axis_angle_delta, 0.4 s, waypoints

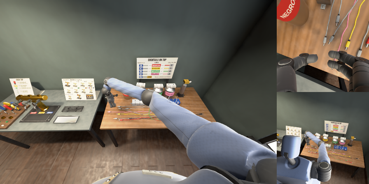R 854 230 114, 22 -7 -97, -97 -14 -21, 27, tips 0 -26 159, 15 24 160, -15 24 160. Base. Camera 141 -7 971, 71 -5 -70, -8 -100 0

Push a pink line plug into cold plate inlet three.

position: -5.3 5.3 -3.6; rotation: 0.32 0.71 -0.63 14.7; gripper: 2.8; thumb: 0.0 0.0 0.0; index: 0.0 0.0 0.0; middle: 0.0 0.0 0.0
base: 0.0 0.0 0.0
